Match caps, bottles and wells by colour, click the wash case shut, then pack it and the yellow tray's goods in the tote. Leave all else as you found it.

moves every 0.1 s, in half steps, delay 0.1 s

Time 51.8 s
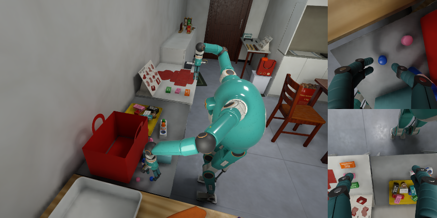C534 R572650602500600500476500403126t500425646i512574647m488574647e632611643 L485734412500600500422500563040t500529645i512472647m488472647e548640389

hold
hold
L500502500
L500516503
L502530504
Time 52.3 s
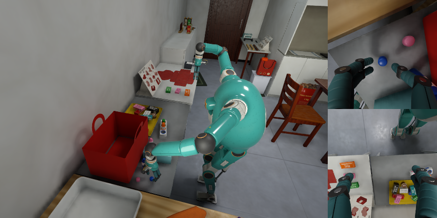C534 R572650602500600500476500403126t500425646i512574647m488574647e632611643 L485734412500600500422500562040t500529645i512472647m488472647e547641390

L502534501
L500528500
L499516502
L500504500
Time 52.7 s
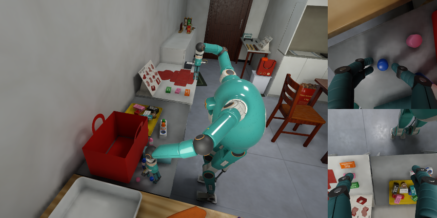C534 R572650602500600500476500403126t500425646i512574647m488574647e632611643 L485741412500600500422500562040t500529645i512472647m488472647e546645391

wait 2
Lt500496500i500504500m500504500
Li500505500m500505500
Lt500496500i500505500m500505500
Lt500496500i500505500m500505500
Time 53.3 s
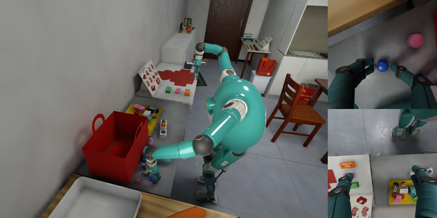C534 R572650602500600500476500403126t500425646i512574647m488574647e632611643 L485742412500600500422500562034t500526645i512475647m488475647e546645391

Lt500496500i500505500m500505500
Lt500496500i500505500m500505500
Lt500496500i500505500m500505500
Lt500496500i500505500m500505500
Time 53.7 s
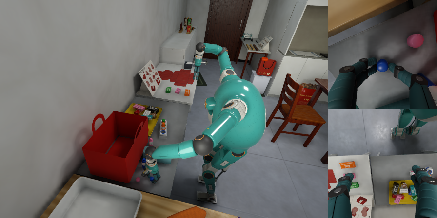C534 R572650602500600500476500403126t500425646i512574647m488574647e632611643 L485742412500600500422500562024t500522645i512480647m488481647e546645391

Lt500496500i500505500m500505500
Lt500499500i500501500m500501500
Lt500494498i500504498m500505498
Lt500487495i500509496m500509496
L500498500t500484493i500512495m500512495
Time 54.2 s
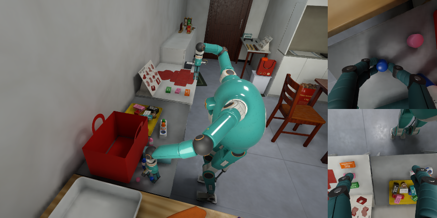C534 R572650602500600500476500403126t500425646i512574647m488574647e632611643 L485742412500600500422500562019t500520646i512483647m488484647e546645391

L500486500
L499474502498496499500t500485494i500512496m500512496
L495466506498486499500
L492462514500476500500
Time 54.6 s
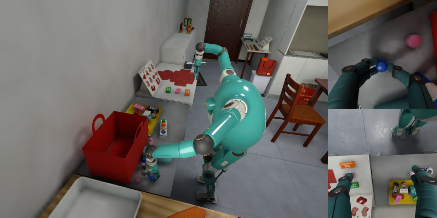C534 R572650602500600500476500403126t500425646i512574647m488574647e632611643 L485739412500600500421500561016t500518645i512484646m488485646e546644391

L490464515500468500500
L490466515500466500500
L490470515500464500500
L490472515500462500500
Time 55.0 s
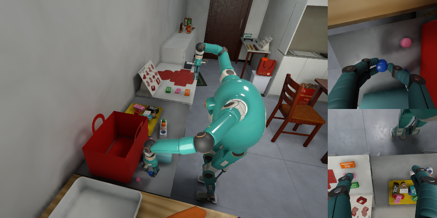C534 R572650602500600500476500403126t500425646i512574647m488574647e632611643 L483731415500600499410500543016t500518645i512485646m488485646e546641391

L493478512500464500500e493486505
L495482509500464500500
L494482508500464500500
L493482509501464498500
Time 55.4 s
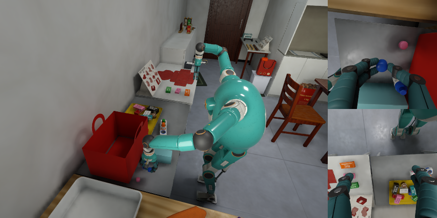C534 R572650602500600500476500403126t500425646i512574647m488574647e632611643 L482726418500600499401500515016t500518645i512485646m488485646e545638392

L490482515501464498500
L488480521500464500500
L484478526500464500500
L483478527500464500500
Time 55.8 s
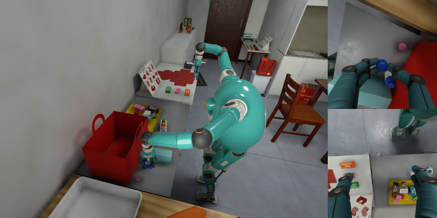C534 R572650602500600500476500403126t500425646i512574647m488574647e632611643 L480722421500600500400500491016t500518645i512485646m488485646e543637393

L481476531500464500500
L479476532500464500500
L480478535500464500500
L481482533500466500500
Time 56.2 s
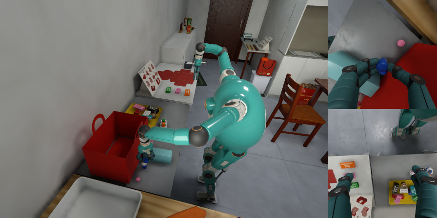C534 R572650602500600500476500403126t500425646i512574647m488574647e632611643 L475716428500600500408500460016t500518645i512485646m488485646e540637397

L484494526500472500500
L488508518500480500500
L493512509500490500500
hold
